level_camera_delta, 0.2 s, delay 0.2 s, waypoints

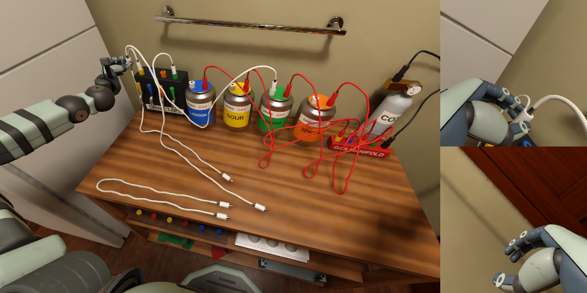R 644 284 227, 36 -15 92, 92 -9 -38, 26, tips 12 20 104, 20 59 105, 5 58 105, -8 34 55. L -316 294 619, 52 8 85, 85 5 -53, 10, tips 13 -28 104, 20 -50 105, 6 -51 104, -8 -36 47. Base. Head 13 50. Camera 583, 0 77 64, 100 0 0

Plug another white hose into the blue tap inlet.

R500500500499501500499t500500500i500500500r500500500 L497540525502493492490t503480492i498511496m499509496r500501501 B500500500 E499500
